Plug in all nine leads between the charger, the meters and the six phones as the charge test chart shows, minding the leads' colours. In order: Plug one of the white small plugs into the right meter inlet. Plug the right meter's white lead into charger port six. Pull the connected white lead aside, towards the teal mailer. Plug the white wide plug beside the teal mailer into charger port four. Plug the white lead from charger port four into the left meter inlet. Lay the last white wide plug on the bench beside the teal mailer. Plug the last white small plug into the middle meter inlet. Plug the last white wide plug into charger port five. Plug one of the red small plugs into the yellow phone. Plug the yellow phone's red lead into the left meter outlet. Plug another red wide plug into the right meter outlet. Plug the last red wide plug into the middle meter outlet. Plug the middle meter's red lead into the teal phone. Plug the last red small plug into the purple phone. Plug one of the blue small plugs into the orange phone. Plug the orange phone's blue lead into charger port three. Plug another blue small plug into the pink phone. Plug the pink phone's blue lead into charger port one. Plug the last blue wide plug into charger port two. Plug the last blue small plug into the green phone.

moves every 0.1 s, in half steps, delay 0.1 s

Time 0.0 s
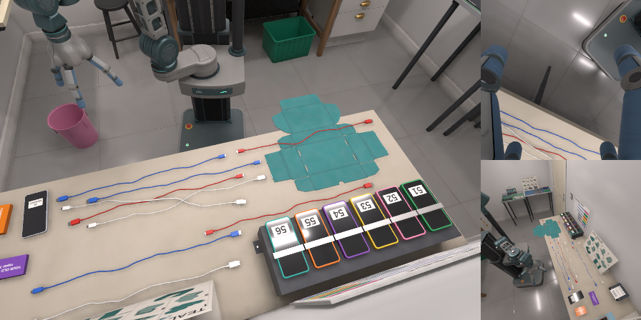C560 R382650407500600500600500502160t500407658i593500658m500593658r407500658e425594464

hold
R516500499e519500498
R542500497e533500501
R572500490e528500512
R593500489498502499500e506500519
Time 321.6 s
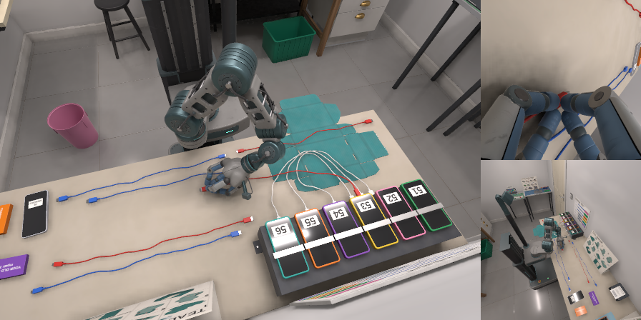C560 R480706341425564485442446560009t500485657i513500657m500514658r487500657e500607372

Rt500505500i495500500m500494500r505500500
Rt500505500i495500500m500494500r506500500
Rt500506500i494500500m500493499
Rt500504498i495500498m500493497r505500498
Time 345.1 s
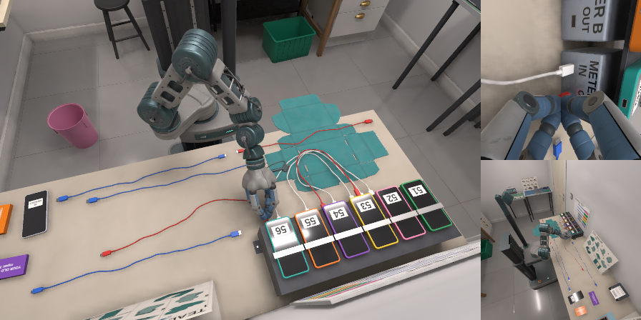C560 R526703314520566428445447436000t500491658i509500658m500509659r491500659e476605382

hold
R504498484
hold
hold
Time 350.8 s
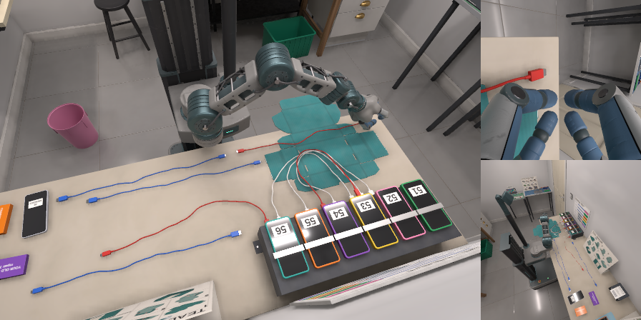C560 R638693410574564521563446444020t500481657i519500658m500520657r481500657e527618389

R493542528t500504498i493500497m500494497r506500497
R493544528500504500500t500510495i484500492m500484492r515500492
R496538521t500497503i506500504m500504504r495500504
R501530512t500497502i503500502m500503502r497500502
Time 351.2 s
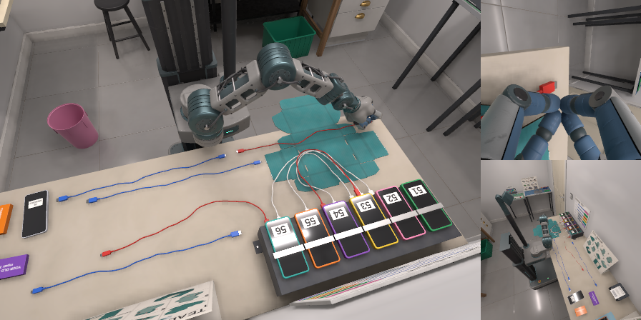C560 R637702416574564519562446443005t500488654i510500654m500511654r490500653e530621393

R503522504t500495503i506500503m500506503r493500504
R502514501t500498501m500503501r497500502
R500508500
R500506500
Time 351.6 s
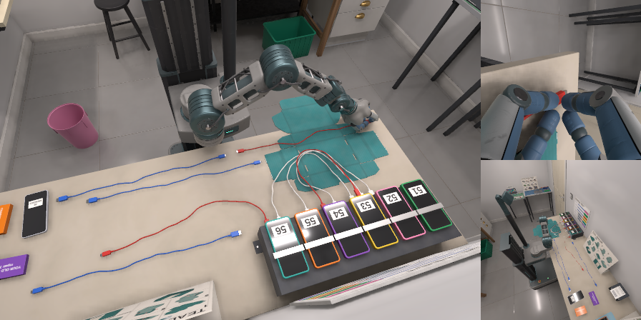C560 R638706417574564519562446443014t500483657i515500657m500516657r484500657e531623394

hold
hold
Rt500504500i496500500m500496500r505500500
hold
Rt500505500i496500500r505500500
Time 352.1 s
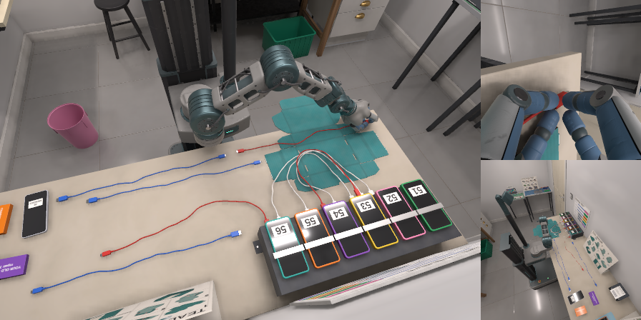C560 R638707417574564519562446443011t500485657i515500657m500515657r486500658e531623394

Rt500505500i496500500m500496500r506500500
Rt500505500i496500500m500496500
Rt500505500i495500500m500495500r506500499
Rt500506500i494500500m500494500
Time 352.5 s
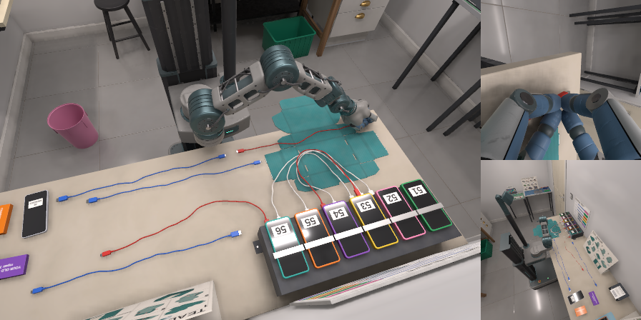C560 R638706417574564519562446443004t500489658i512500658m500513658r490500659e531623394

Rt500505499i494500499m500493499
Rt500511494i484500492m500485492r516500492
Rt500518489i475500484m500475484r526500484
Ri475500484
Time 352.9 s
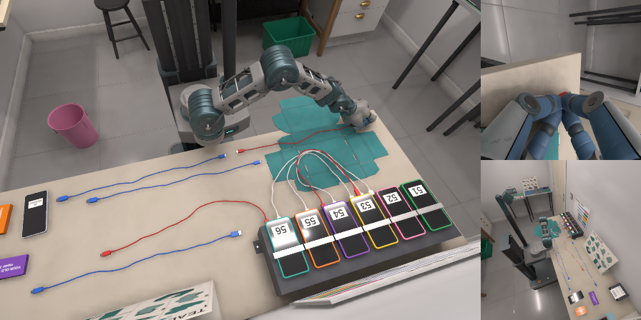C560 R638706417574564519562446443001t500491659i511500659m500511659r491500659e531623394

hold
hold
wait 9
Rr525500485
hold
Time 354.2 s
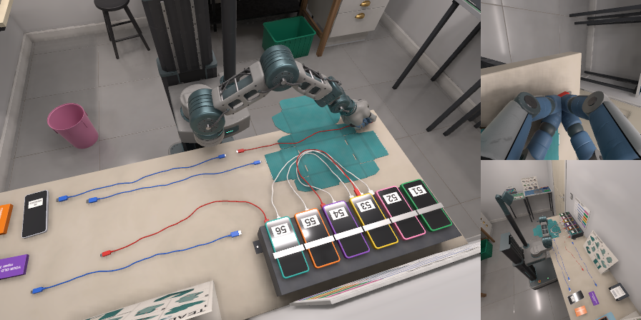C560 R638707417574564519562446443000t500491659i510500659m500510659r491500659e531623394

hold
hold
hold
Rt500515491i479500487m500479487r522500486
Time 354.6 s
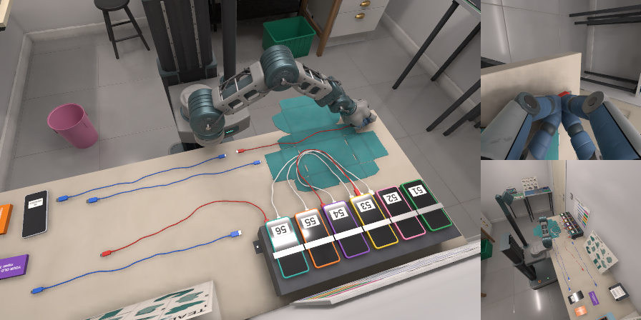C560 R638706417574564519562446443000t500491659i510500659m500510659r491500659e531623394

Rt500504495i491500493m500491493r509500493
Rt500492498i505500497m500505497r494500497
Rt500489499i510500499m500510499r488500499
hold
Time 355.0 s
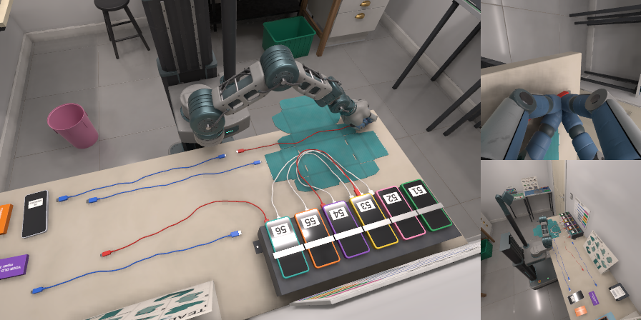C560 R638707417574564519562446443010t500485657i514500657m500514657r487500657e531623394

Rt500494501
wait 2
Rt500498501r497500500
R498500499
R498496499i499500500m500499500r498500501
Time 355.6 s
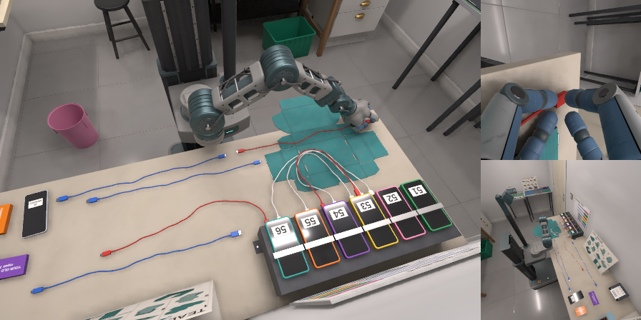C560 R638706417574564519562446443021t500481657i520500658m500521658r480500657e531623394

R498488499r499500501
R497474492
R495460484t500501500r501500500
R493456474
